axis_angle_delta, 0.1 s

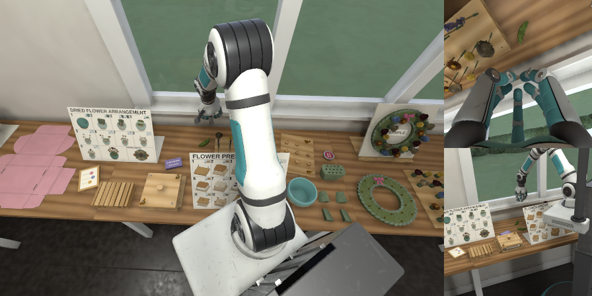R 623 -162 242, 24 -17 -96, 87 -40 29, 22, tips 0 -19 146, 19 -6 146, 11 16 146, -11 16 146, -19 -6 146. Base. Camera 5 149 943, 49 -30 -82, -52 -86 0

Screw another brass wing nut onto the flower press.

position: -2.2 -6.0 1.3; rotation: -0.42 0.24 0.88 13.5; gripper: 2.2; thumb: 0.0 0.0 0.0; index: 0.0 0.1 0.0; middle: 0.0 0.0 0.0; ring: 0.0 0.1 0.0; little: 0.0 0.1 0.0
base: 0.0 0.0 0.0
